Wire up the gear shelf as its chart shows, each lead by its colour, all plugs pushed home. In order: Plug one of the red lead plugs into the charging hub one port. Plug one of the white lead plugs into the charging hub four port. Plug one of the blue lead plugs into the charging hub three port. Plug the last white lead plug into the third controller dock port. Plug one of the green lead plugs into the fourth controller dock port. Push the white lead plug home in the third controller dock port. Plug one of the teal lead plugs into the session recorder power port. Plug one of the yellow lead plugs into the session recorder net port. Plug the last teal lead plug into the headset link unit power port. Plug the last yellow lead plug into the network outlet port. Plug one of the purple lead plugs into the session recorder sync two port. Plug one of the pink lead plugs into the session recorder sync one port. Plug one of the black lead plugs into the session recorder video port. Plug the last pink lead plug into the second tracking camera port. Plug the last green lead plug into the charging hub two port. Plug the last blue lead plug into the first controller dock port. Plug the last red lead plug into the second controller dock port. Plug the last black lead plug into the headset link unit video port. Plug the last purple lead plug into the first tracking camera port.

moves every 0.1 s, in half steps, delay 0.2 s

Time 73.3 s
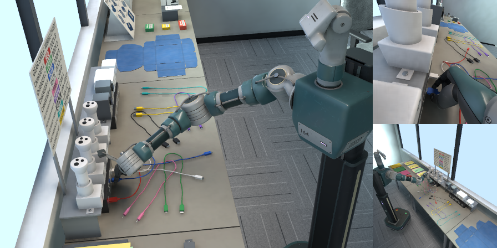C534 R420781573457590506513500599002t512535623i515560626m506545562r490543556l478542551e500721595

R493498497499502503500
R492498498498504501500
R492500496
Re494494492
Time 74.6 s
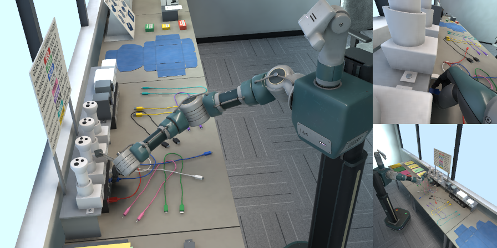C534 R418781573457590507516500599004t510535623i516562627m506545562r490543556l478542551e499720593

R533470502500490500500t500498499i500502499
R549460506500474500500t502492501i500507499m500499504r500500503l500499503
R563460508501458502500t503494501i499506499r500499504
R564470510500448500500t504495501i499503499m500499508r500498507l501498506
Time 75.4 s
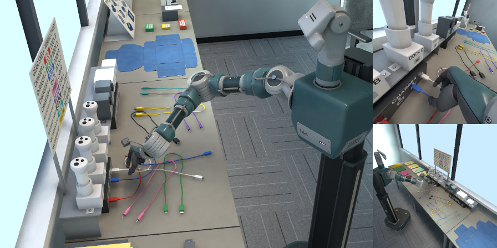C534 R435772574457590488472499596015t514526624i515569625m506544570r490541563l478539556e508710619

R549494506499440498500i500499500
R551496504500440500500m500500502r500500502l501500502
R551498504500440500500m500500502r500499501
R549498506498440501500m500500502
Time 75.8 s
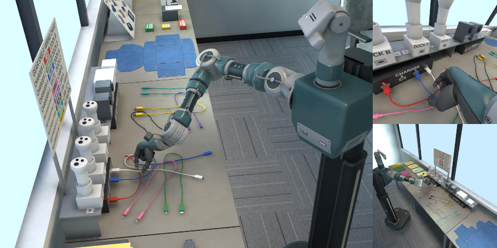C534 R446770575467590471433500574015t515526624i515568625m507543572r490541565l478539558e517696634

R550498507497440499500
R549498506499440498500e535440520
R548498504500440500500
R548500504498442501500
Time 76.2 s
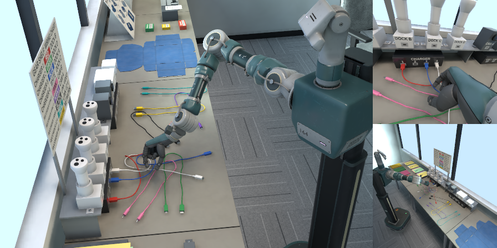C534 R457770576484590459408501538014t515526624i515568625m507543574r490540566l479539559e525680641

R551502504499442498500
R551502504499440498500
R550500503500440500500
R552500502500442500500
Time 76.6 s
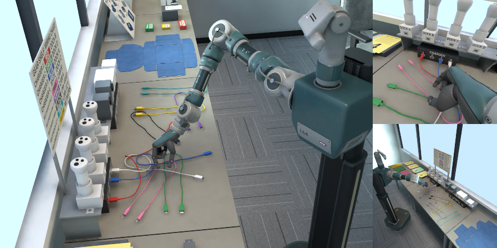C534 R468771577503589455400501495014t515526624i515568625m507543574r490540566l479539559e531671643

R552500502499442498500
R552502502499440498500
R550502500500440500500
R549504498500442500500
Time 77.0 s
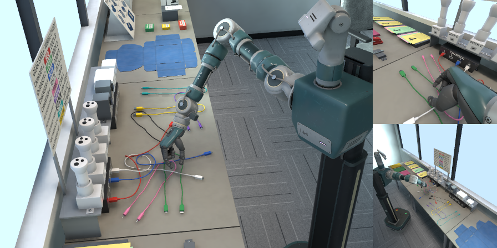C534 R480771578522589461412501453014t515526624i515568625m507543574r490540566l479539559e536671646

R549510498499442498500
R545520499499448498500
R538528499500458500500
R526532499500474500500
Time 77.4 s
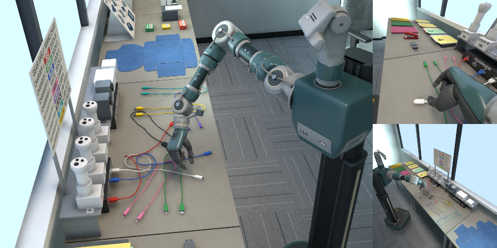C534 R491773579537589473440501420014t515526624i515568625m507543574r490540566l479539559e534673646

R513528498500486500500
R506518498
R503508498
R502502499
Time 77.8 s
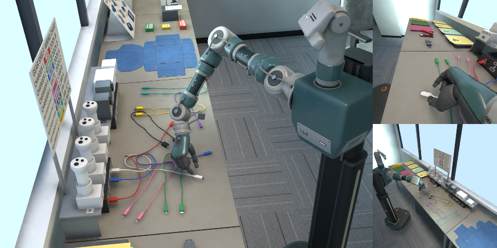C534 R495779580541589480455500411014t515526624i515568625m507543574r490540566l479539559e530677644

hold
hold
hold
R506506498499488498500
R509514496499480498500
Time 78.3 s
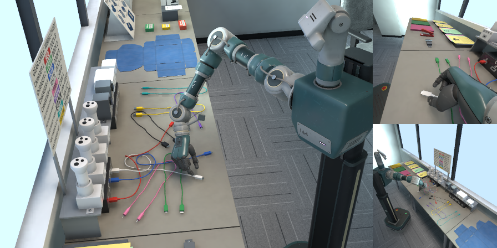C534 R495780580541589480454501411014t515526624i515568625m507543574r490540566l479539559e530678644

R511524495500484500500
R509528496
R508524497
R505516497
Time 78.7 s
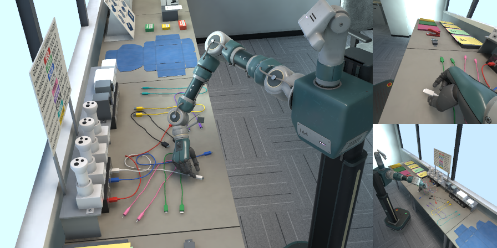C534 R497784579543589484464500407014t515526624i515568625m507543574r490540566l479539559e527681642

R503508498
hold
hold
Rt500504500i500495500
hold
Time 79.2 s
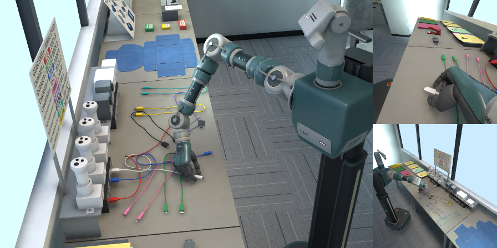C534 R497787579543589484464501407014t515526624i515568625m507543574r490540566l479539559e526683641

Ri500495500
Rt499504500i500494500
Rt499504500
Rt500504500i501494500
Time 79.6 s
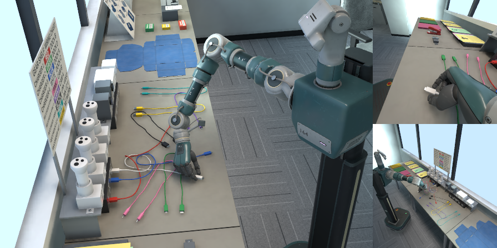C534 R497787579543589484464500407009t516529624i515563626m507543574r490540566l479539559e526683641

Rt500505500i501493500
R502500499t499505500i501494500
R503492498t500504499i501495498
R503478498t500511496i502489495m500500498r500501498l500500499
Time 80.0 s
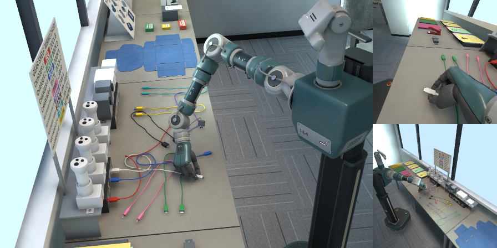C534 R497787579543589484464500407004t516532625i516558627m507543574r490540566l479539559e526683641

R502450499t502517494i503484493m500500497r500500497l500500497
R503432501t501511496i501490496m500500497e531470518
R503446501t501508497i501492497m500500497r500500497
R503472498t501508498m500500497r500500497l501501498
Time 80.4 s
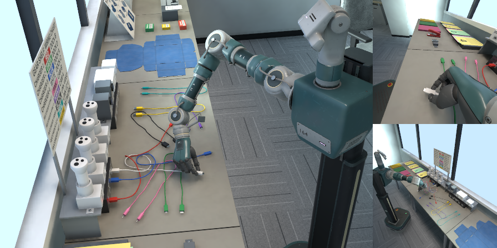C534 R497780579543589484464501407002t515533624i517557625m507543572r490540564l479539557e528680643

R502490499m500500497l501501498
Rm500500497r500500497l501501498
Rm500500497l500500498
hold
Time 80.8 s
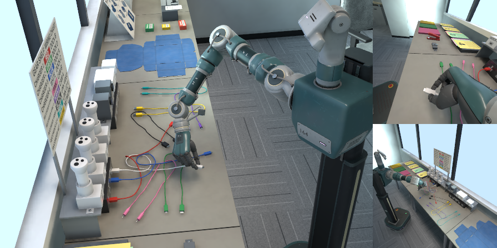C534 R497774579543589484464500407003t515532624i516557625m507544568r490540561l479540555e532677645

R502496499500502500500i501493498m500500497r500501498l500500498
R493476500500512500500
R484458501500524500500
R473458503500540500500i501492497m500501498r499501499l500501499
R463470506500552500500
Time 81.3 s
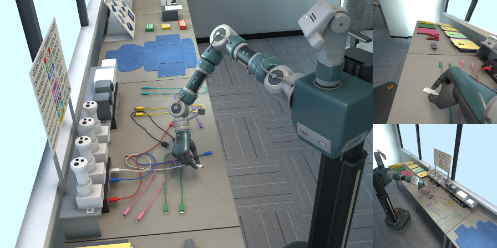C534 R497772579543589482460501408003t515533624i516557626m507544565r490541558l479540552e533676645

R458480506499558498500
R457486504499560498500r500501499
R457490504500560500500
R456490503500558500500
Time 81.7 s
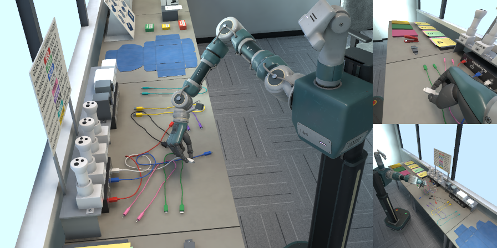C534 R489765579534588468431501427003t516533624i516557625m507545563r490542557l478541551e538670647

R456490503500558500500
R458490502500560500500
R458488502498560501500t502509497i502491497r500501499
R458488502498560501500i501492498
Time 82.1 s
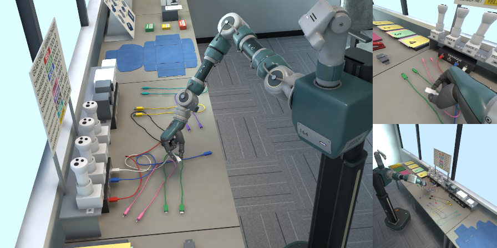C534 R478764580518588456407502464003t516533624i516557625m507545563r490542556l478541551e540665647

R457488500498558501500t501508498e471484481
R457488500498558501500
R457488500498560501500
R457488500500560500500
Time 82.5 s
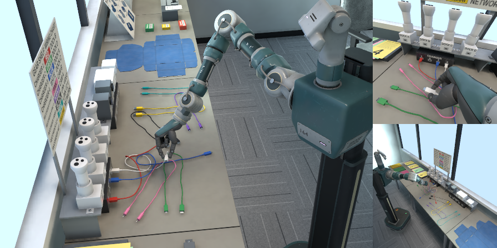C534 R468761581498588452400502507003t517533624i516558626m507545563r490543556l478541551e535661643

R458488502501558502500t500509497i501490496
R458488502501560502500
R457488500499560503500t500508498i501491497
R458488499499560503500t501510497i502490497
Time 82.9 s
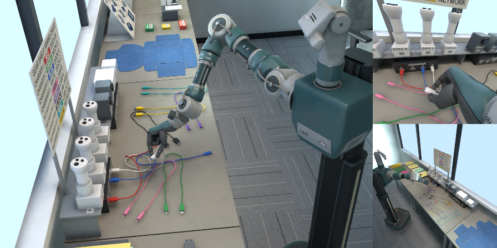C534 R458759581477587457413501549003t516533624i516557626m507545563r490543556l478541551e529666641

R457488500501560502500t501512497i502488496
R457488500501560502500t501514496i502486495
R454488499501558502500t501515495i503484494
R451488499501558502500t501517494i503483493
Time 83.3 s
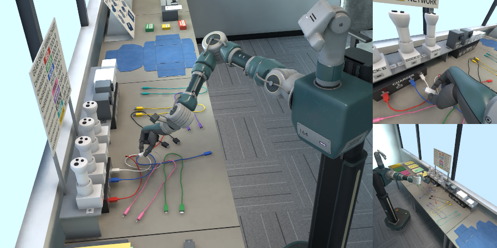C534 R447757582460587471443501582003t516533624i516557626m507545563r490543556l478541551e522684639

R448490498501552502500t501518494i503482493
R450494497501542502500t501517494
R457496500501528502500t501514495i503484494
R466498499501516502500t501513496i502486495
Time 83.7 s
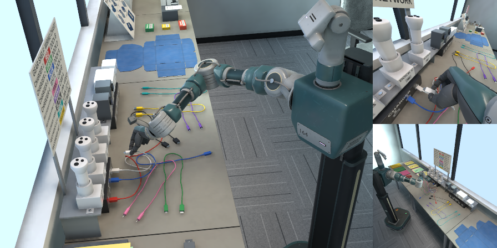C534 R436755582452587490480501598002t516534624i516557626m507545563r490543556l478541551e513705627

R476498499501508502500t500507498i501492497l500501499
R487498499
hold
hold
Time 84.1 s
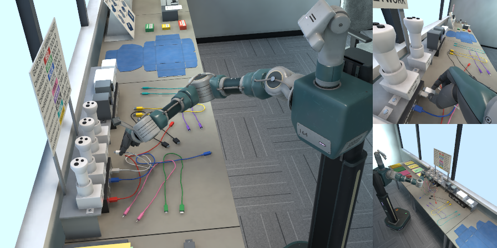C534 R428755582450587498495500600003t516533624i516557626m507545563r490543556l478542551e508712618

hold
R490502492501510504500
R479506483501518509500
R481504482500514507500
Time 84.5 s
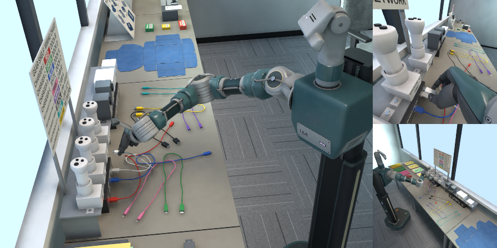C534 R427755582450586498496500600003t516533624i516557625m507545563r490543555l478542550e508712618

R489500491501508504500
hold
R501498502
hold
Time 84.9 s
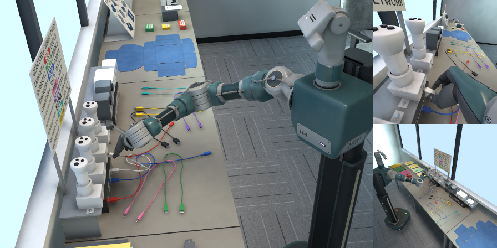C534 R422756579446584503505499600003t516533624i516557625m507545563r490543555l478542550e505716611

R502498499
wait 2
R503498501499498503500
hold
R500500500
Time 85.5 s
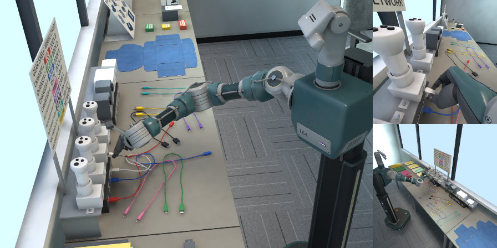C534 R422756579446584503505499600003t516533624i516557625m507545563r490543555l478542550e505716611

R494500499
R493498497
R494498499t503508498i502490497l500499501
Rt504510497i502488496
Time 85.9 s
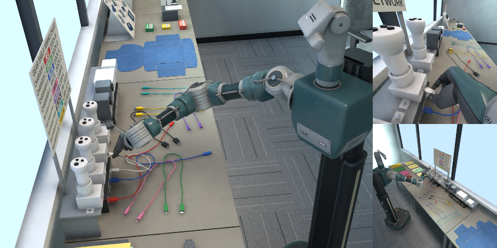C534 R422756580445584503504500600003t515533624i516558626m507545563r490543555l478542550e505717611

R499498498t504512496i503486495
Rt504514495i503485494
Rt504515495i503483493
Rt504517494i502481492
